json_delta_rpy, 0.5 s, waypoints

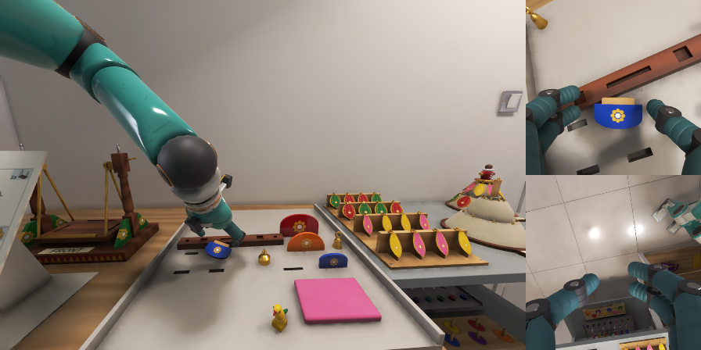R 363 -407 328, 1 1 -100, -65 76 0, 29, tips 0 -24 145, 12 23 146, -12 23 147. L 359 405 66, 41 44 -80, 44 -86 -25, 68, tips 0 43 146, 12 -42 147, -12 -42 147. Base. Head 46 11. Camera 173 67 283, 68 70 -20, 72 -70 0

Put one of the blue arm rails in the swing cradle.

{"right": {"position": {"x": 0.0, "y": 0.2, "z": -0.3}, "grip": 0.24, "thumb": {"thumb_x": 0.0, "thumb_y": -0.2, "thumb_z": 0.3}, "index": {"index_x": 0.0, "index_y": 0.3, "index_z": 0.1}, "middle": {"middle_x": 0.0, "middle_y": 0.3, "middle_z": 0.1}}, "left": {"position": {"x": -1.7, "y": -1.3, "z": -17.1}, "rotation": {"roll": -0.1, "pitch": -2.3, "yaw": -1.1}, "thumb": {"thumb_x": 0.0, "thumb_y": 0.3, "thumb_z": 0.0}, "index": {"index_x": 0.0, "index_y": -0.3, "index_z": 0.0}, "middle": {"middle_x": 0.0, "middle_y": -0.4, "middle_z": 0.0}}, "head": {"pan": -0.2, "tilt": 0.0}}
